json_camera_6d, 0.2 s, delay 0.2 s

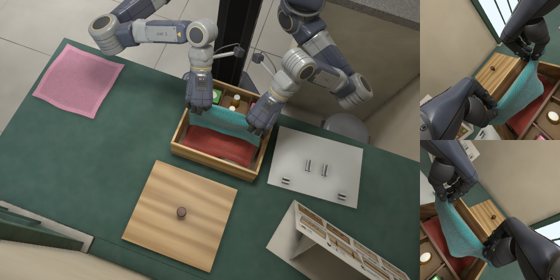R -18 -98 1018, -7 37 93, 1 93 -37, 2, tips 15 30 124, 20 47 125, 2 47 125, -13 47 122, -28 49 110. L 129 -47 1009, -7 36 93, 63 -71 32, 0, tips 16 -31 124, 21 -46 124, 6 -47 125, -13 -47 121, -28 -49 109. Base. Camera 1130, 7 -36 -93
{"right": {"position": [-0.018, -0.098, 1.018], "rotation": [0.998, 0.019, 0.065, 0.006, 0.931, -0.366], "gripper": 0.002, "thumb": [0.015, 0.030, 0.124], "index": [0.020, 0.047, 0.125], "middle": [0.002, 0.047, 0.125], "ring": [-0.013, 0.047, 0.122], "little": [-0.028, 0.049, 0.110]}, "left": {"position": [0.129, -0.047, 1.009], "rotation": [-0.772, -0.611, 0.177, 0.632, -0.708, 0.316], "gripper": 0.000, "thumb": [0.016, -0.031, 0.124], "index": [0.021, -0.046, 0.124], "middle": [0.006, -0.047, 0.125], "ring": [-0.013, -0.047, 0.121], "little": [-0.028, -0.049, 0.109]}, "base": [0.000, 0.000, 0.000]}

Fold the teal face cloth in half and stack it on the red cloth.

{"right": {"position": [-0.012, -0.098, 1.061], "rotation": [0.998, 0.017, 0.062, 0.006, 0.932, -0.362], "gripper": 0.000, "thumb": [0.018, 0.057, 0.115], "index": [0.019, 0.033, 0.119], "middle": [0.004, 0.040, 0.122], "ring": [-0.013, 0.047, 0.122], "little": [-0.027, 0.050, 0.110]}, "left": {"position": [0.136, -0.046, 1.053], "rotation": [-0.772, -0.610, 0.179, 0.632, -0.708, 0.314], "gripper": 0.000, "thumb": [0.018, -0.055, 0.115], "index": [0.019, -0.033, 0.118], "middle": [0.005, -0.040, 0.121], "ring": [-0.013, -0.047, 0.121], "little": [-0.028, -0.049, 0.109]}, "base": [0.000, 0.000, 0.000]}
